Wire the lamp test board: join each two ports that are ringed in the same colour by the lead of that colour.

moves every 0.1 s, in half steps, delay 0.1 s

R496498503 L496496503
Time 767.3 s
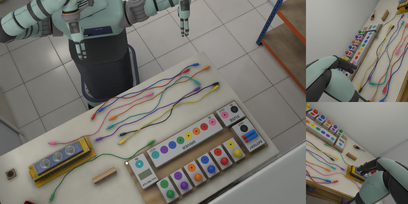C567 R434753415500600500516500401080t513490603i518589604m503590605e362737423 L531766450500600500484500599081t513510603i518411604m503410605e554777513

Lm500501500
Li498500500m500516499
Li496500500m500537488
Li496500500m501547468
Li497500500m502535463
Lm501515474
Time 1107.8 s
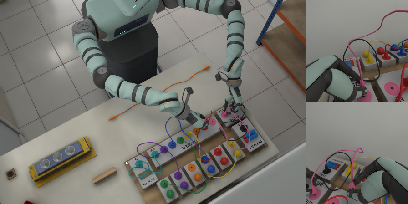C567 R554797356554578532550500414001t511528604i513548606m505537555e451776394 L580815372460579454436511576002t512471604i513451605m505463555e587783485

L496506503
L498506500t499495499i501506498m500500501
Lt499494498i501507497
Lt499493498i501508497m500500499
Lt499491497i501509497
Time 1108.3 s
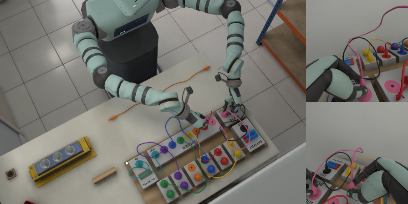C567 R554797356554578532550500414001t511528604i513548606m505537555e451776394 L581816372460579454436512576002t513471604i513451605m505463555e588784485

L496500503t499490497i502510497
Lt499489497i502511496m500500499
hold
L498502500t501484494i503517493
L498506500t501481492i503519491
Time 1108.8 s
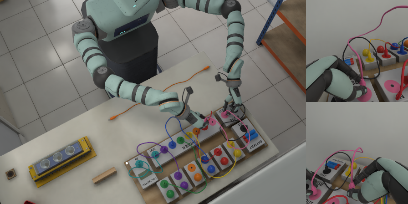C567 R554797356554578532550500414001t511528604i513548606m505537555e451776394 L580816372460579454436512576001t512470604i514451605m505463554e588784485

L498510502t501480492i501520491
L500512500
L500514498t502481492
hold
hold
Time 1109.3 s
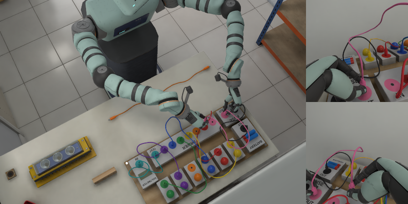C567 R553797356554578532550500414001t511528604i513548606m505537555e451776394 L580817373459579453436512576000t512469604i514452605m505463553e588785485

hold
L498508500
Lt499484493i503519491m500499499
L498504500t499486495i503517493
L498500500t499490497i502513495
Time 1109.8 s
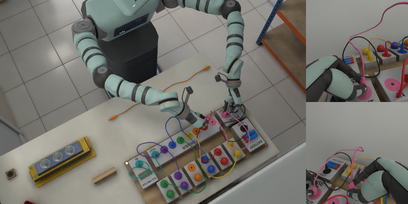C567 R554797356554578532550500414001t511528604i513548606m505537555e451776394 L581818372459579453436512576000t514468603i514451605m505462553e588785485

Lt500497499i497504498m500501500
L494494501t503504501i496493502m500501501
L494492501t503508501i497490502m500501503
L496492503t501510501i498490501m500500505
L504490509i498493500m500501503
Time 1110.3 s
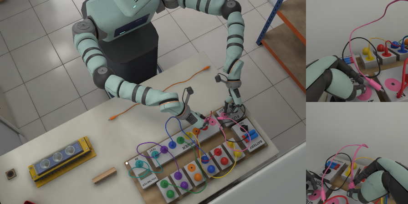C567 R554797356554578532550500414001t511528604i513548606m505537555e451776394 L581818372459579454436511576000t513467603i515453605m505463553e588785485

L509488517t499505501i499496500m500500506
L514482522
L517476525m500500504
L519468527
L517462527m500500501e503484516
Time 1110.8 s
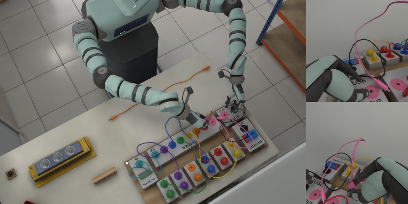C567 R554797356554578532550500414001t511528604i513548606m505537555e451776394 L584814376460579454436512576010t513477604i513445605m505463561e589783490

L510460519m500500501
L502464510
L497480505
hold
hold
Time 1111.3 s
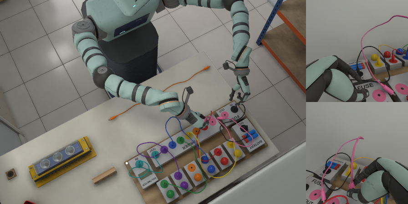C567 R554797356554578532550500414001t511528604i513548606m505537555e451776394 L587806380460579454436511576010t513477604i513445605m505464562e590779493

hold
L496494499499504494500t500501500i500499500
L497494496500508488500
L497494492499514482500
L494492489498520476500
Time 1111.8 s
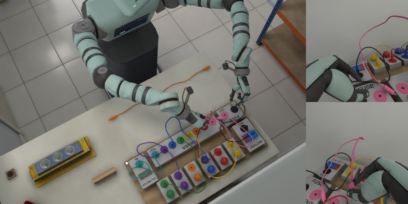C567 R554797356554578532550500414001t511528604i513548606m505537555e451776394 L587806380462581455440515578011t513477604i513444605m505464562e590780493

L494492489497522472500
L496494489497522470500
L494494489497524470500
L496494489497524472500
L496492489497522472500
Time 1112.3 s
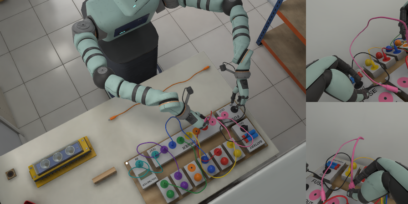C567 R554797356554578532550500414001t511528604i513548606m505537555e451776394 L587805376476588460465531588012t512478604i513444605m505464562e589782489

L494494489497522470500
L494496489497522470500
L494496489497522470500
L496494489497522470500
L494494489499522472500
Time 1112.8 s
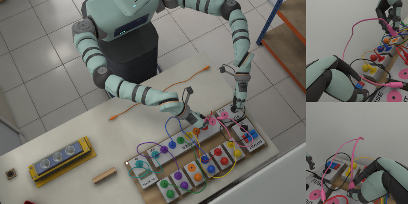C567 R554797356554578532550500414001t511528604i513548606m505537555e451776394 L587805373491592461491539592012t512478604i513444605m505464562e587784485

L494496491499522472500
L494498489497524470500
L496498489497524470500
L496498491497522472500
L496498491497522472500
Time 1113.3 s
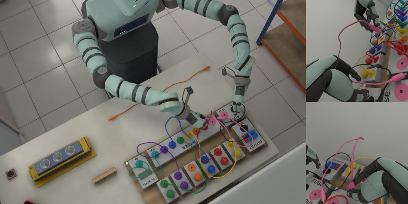C567 R554797356554578532550500414001t511528604i513548606m505537555e451776394 L587804369509590458526538589012t512478604i513444605m505464562e585787480

L494500489497522470500
L494502491497522470500
L496502491497522470500
L496504491497522472500
L496504489497522472500
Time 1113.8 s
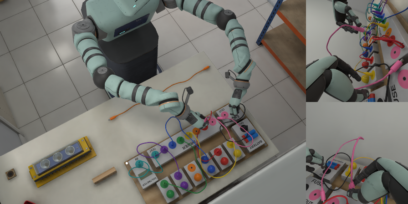C567 R554797356554578532550500414001t511528604i513548606m505537555e451776394 L587805365524584452554530579012t512478604i513444605m505464562e582790475

L496506489497522470500
L496510489497524470500
L498516488497522472500
L498520490499520472500
L499524492498516478500
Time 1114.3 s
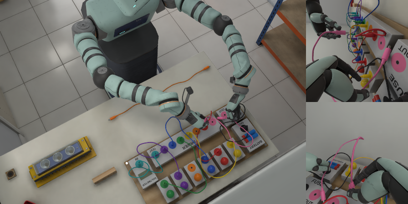C567 R554797356554578532550500414001t511528604i513548606m505537555e451776394 L587809361535575443576514564012t512478604i513444605m505464562e579793470

L499524494497512484500
L498518498
L498510500500502498500
hold
L496498503
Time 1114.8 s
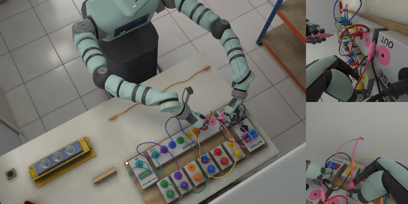C567 R554797356554578532550500414001t511528604i513548606m505537555e451776394 L588815359537570439582507557012t512478604i513444605m505464562e577796468

hold
L497496505
hold
Lt500497500i500502500
Lt500495500i500504500
Lt500495500i500504500
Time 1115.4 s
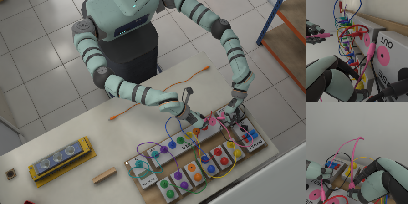C567 R554797356554578532550500414001t511528604i513548606m505537555e451776394 L588815359537571440582507558010t513476604i513445605m505464562e577797468

Lt500495500i500504500
Lt500496500i500504500
Lt500496500i500504500
Lt500496500i500505500
Lt500495500i501505500
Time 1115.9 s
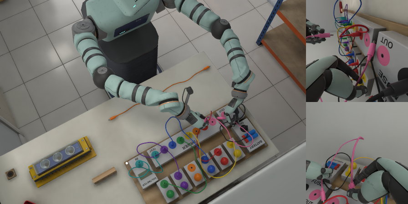C567 R554797356554578532550500414001t511528604i513548606m505537555e451776394 L588815359537571440582507558001t513470605i513450605m505464562e577797468

Lt500495500i501505500
Lt500495500i501505500
R494496503 Lt500496499i500505499m500500499
R491494504 L497490505t501491497i502510497m500500498e495490493
R487492504 L495482505t501494498i501506498m500500497e493486493
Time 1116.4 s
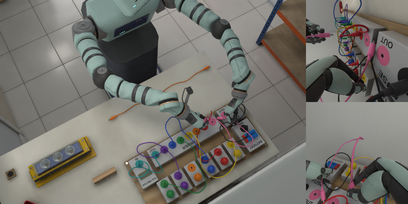C567 R553797356554578532550500414001t511528604i513548606m505537555e451776394 L588815359537571440582507558000t513465605i514456606m505464562e577797468

R477488506 L493470507502498500500t501493498i501507498m500500497e490486492
R469484508 L492460510t501488496i501512496m500500497e492484489
R465484508 L492454510502500502500t501485495i502513495m500500497e490480492
R463486507 L492452512
R461486507 L490450514502500502500m500500497
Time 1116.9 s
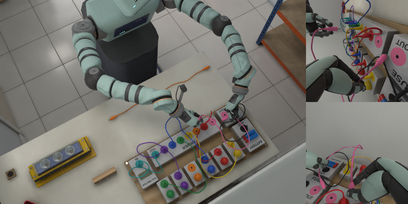C567 R547794357554578531550500414001t511528604i513548606m505537555e443773392 L587806360537572441581506558000t512464605i515458605m505463557e577791468

R461486507 L488446514502500502500t502486495i501513495
R461488507 L487446519505498503500m500500498
R461488507 L486446523505498503500t502486495i500513494m500499498
R458490506 L484444525505498503500t502486495
R458490506e465492498 L481444532505498505500
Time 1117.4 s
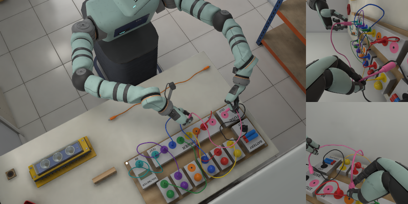C567 R536792358554578531550500414001t511528604i513548606m505537555e432771390 L584792365536575444580506559000t510463604i517459605m505463554e577783469

R458492506e467494498 L477450541507498505500
R459492508 L473456550507498507500m500500499
R458494506 L472472556510498508500
R460492505 L470486560510498508500e523488538
R460494505 L471500562510498508500e525490546
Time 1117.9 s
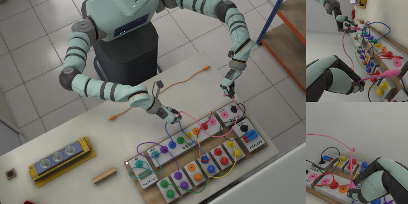C567 R525791359555578531550500414001t511528604i513548606m505537555e420769390 L577782377532580450579506562000t508462604i515459605m505462553e581777477

R460494505 L471512562510498508500e524500544
R458494506 L474520558510498508500
R458498506 L479532553509498506500
R460496503 L483540542507500505500
R462496503 L488544535505500505500
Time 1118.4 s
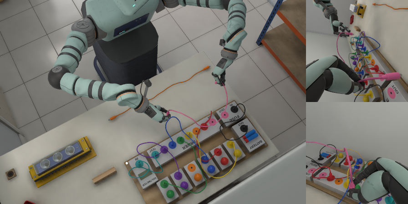C567 R514790360555578531550500414001t511528604i513548606m505537555e409769391 L571788393529586457577506564000t508462604i515459605m505462553e588776491

R462496505t500507498m500500501 L491542530505500505500
R464496505 L494540523505500503500
R472496503 L497530515
R480496504 L498518509
hold
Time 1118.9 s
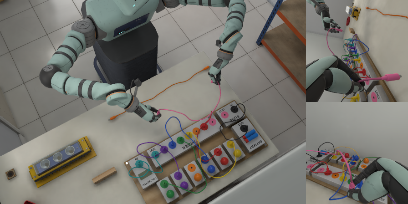C567 R505790360554578532550500414001t510529604i513548606m505537556e401769392 L569799399526588460576506564000t508462604i515459605m505462553e592781498

L499500504
hold
L498496502
hold
L498498500502502500500
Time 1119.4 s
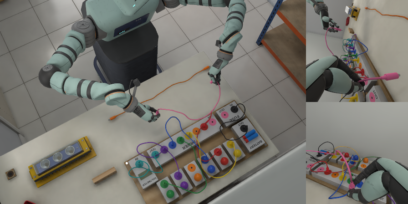C567 R505790360554578532550500414001t510529604i513548606m505537556e400769393 L569800399526588460576506564000t508462604i515459605m505462553e592781498

L496500501502508498500
L494504503501518496500
L494508503502528491500
L494512501504532489500
L492512499504534491500
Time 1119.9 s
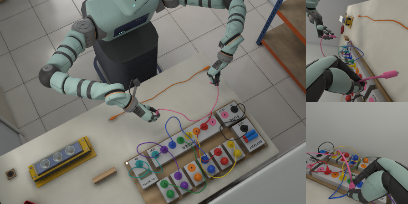C567 R505790360554578532550500414001t510529604i513548606m505537556e400769393 L568802399524588458586501551000t508462604i515459605m505462553e592783496

L490512500504536491500
Rt502507499 L490514500504536489500
L490514502504534489500
L490514502504534491500e488504470
L488516500504536491500
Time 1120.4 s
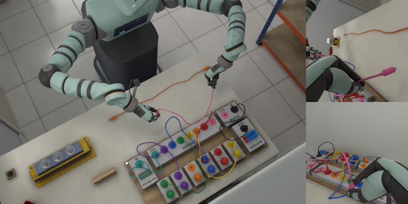C567 R505790360554578532550500414001t511528605i513548606m505537556e400769393 L566806398517588455598491519000t508462604i515459605m505462553e590786490

L487516498504536489500
L487518498504534489500
L487520498504534489500
L486522499504534489500
L483522497504534489500
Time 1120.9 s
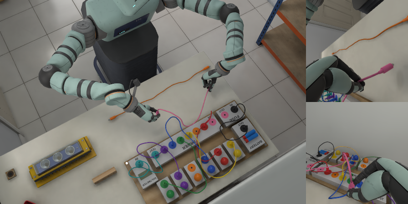C567 R505790360554578532550500414001t511528605i513548606m505537556e400770393 L562812397510588454597481485000t508462604i515459605m505462553e586787482

L483524497504534491500
L483526495504532491500
L483526495504528491500
L481524495502524491500
L481524497501520494500
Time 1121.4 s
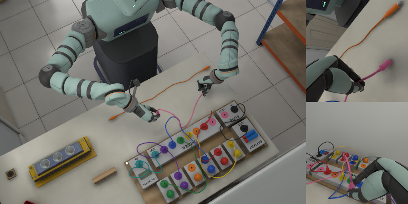C567 R504790360554578532550500414001t511528605i513548606m505537556e400770393 L558820395504589455586475456000t508462604i515459605m505462553e581790473

L483524497501518496500
L485522497501516496500
L485520497501512496500
L487516498502508498500
L492510499502506498500
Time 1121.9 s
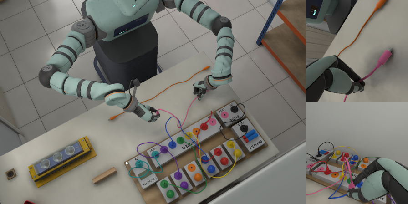C567 R504790360554578532550500414001t511528605i513548606m505537556e400770393 L553827394501590456577472443000t508462604i515459605m505462553e578793468

L496504501t505490497i501509496m500500501
Lt505503500i499497500m500502503
L498498502t505517501i498483501m500500505
Lt504522500i498478500m500500505
Lt502518500m500500504
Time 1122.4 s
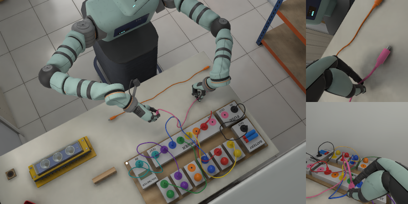C567 R504790360554578532550500414001t511528605i513548606m505537556e400770393 L552829393501590457576472441000t511467605i514454605m505464556e576794467

hold
Li500497500m500500504
hold
hold
hold
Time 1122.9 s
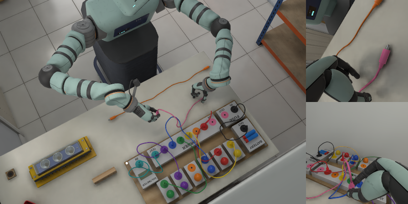C567 R504790360554578532550500414001t511528605i513548606m505537556e400770393 L552829393501590457576472441022t513485605i513436605m505463562e576794467

L499494504
L499488506
L500480510
L501470514
L499460516
L499456518
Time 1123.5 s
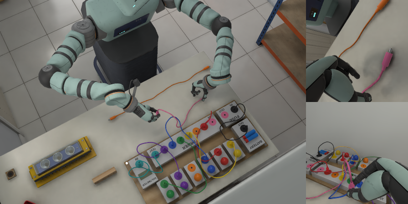C567 R504790360554578532550500414001t511528605i513548606m505537556e400770393 L552826394501590457576472442023t513485605i513436605m505463562e577792468

L499458516
L498468513
R498498502 L500480510
hold
hold
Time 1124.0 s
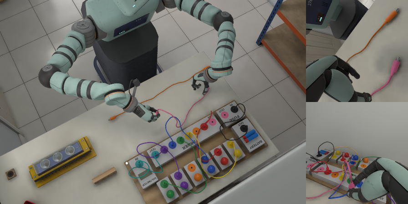C567 R504790360554578532550500414001t511528605i513548606m505537556e399770393 L552817398501590457576471442023t513485605i513436605m505463562e578787470

hold
hold
hold
hold
L501496504
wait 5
Rt502508497i501494498
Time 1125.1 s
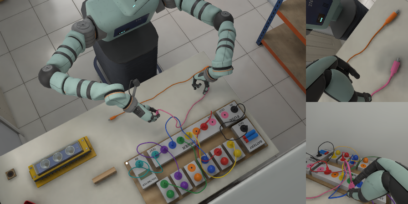C567 R504790360554578532550500414001t511528605i513548606m505537556e399770393 L552816398501590457576472441023t513485605i513436605m505463562e579787471

hold
hold
hold
hold
L498496502498494502500t500495500i500502500
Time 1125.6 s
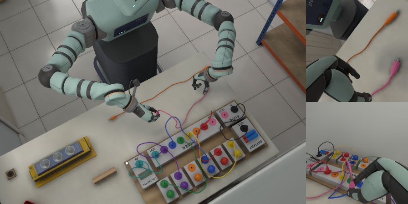C567 R504790360554578532550500414001t512529604i513549606m505537556e399770393 L552816398501590457576472441023t513485605i513436605m505463562e579787471

L498494502497488505500t500493500i500504500
L501490504495478505500i500504500
L501488504493470505500t500496500i500504500
L499486504493466507500i500504500
L499486504494464509500i500501500
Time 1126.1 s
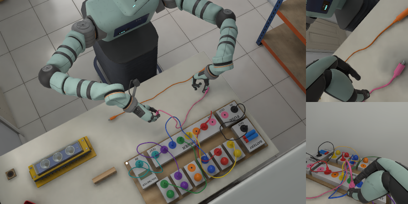C567 R504790360554578532550500414001t512529604i513549606m505537556e399770393 L552814398505588454587473459013t513478605i513441605m505463562e582788474

Rt500506499i501492498 L499488504494466509500t500494498i500505499m500500499
L501488504493466507500t500499499i500501500m499500500
L501486504493466507500t500496499i500504499m500500499
L499488504493466507500t501493498i501507498m500500497
L499488504493464507500t501490497i501510497
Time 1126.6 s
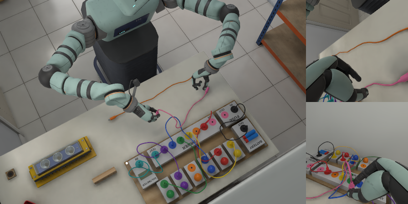C567 R504790360554578532550500414001t511529605i513548606m505537556e399770393 L553811399515586452597479492007t513474604i513446604m505463561e586788481

Rt501508498i501494498 L500488502494464509500t500503501i500497501m500500502
L500488502494466509500t499508502i499494502m500500502
L503488504493466507500m500500502
L501490506493466507500m500500501
L503490506493466507500
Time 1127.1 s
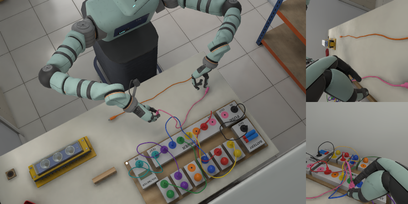C567 R504790360554578532550500414001t511529605i513549606m505537556e399770393 L554809399525585453595486526009t513476604i513445605m505463562e589787488

L503490506493466507500
L503492506493466507500
L505494505493466507500
L505494505493466507500
L507494505493464505500
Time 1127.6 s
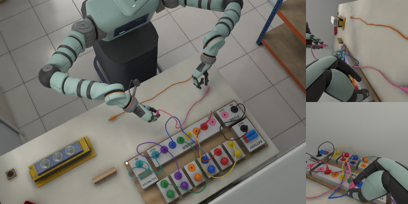C567 R504790360554578532550500414001t511529605i513549606m505537556e399770393 L555808400534584458582496557010t513477604i513445605m505463562e591785494

L507496505495464505500
L505496505496464503500
L505498505496464501500
L505498505496464501500
L505498505496466499500
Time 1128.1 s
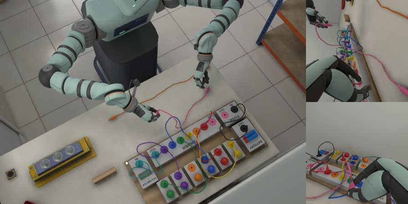C567 R504790360554578532550500414001t511529605i513549606m505537556e399770393 L558808401544583467558501582010t513477604i513445605m505463562e591782495

L503498504498478498500
hold
hold
L501500504500486498500
L505502505499470496500
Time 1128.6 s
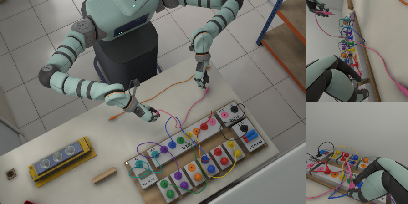C567 R504790360554578532550500414001t511529605i513549606m505537556e399770393 L559808402549583473545502589010t513477604i513445605m505463562e590781493

L505504505501464494500
L505504503501464494500
L505504503501464494500
L505504503502464491500
L503504504502464491500
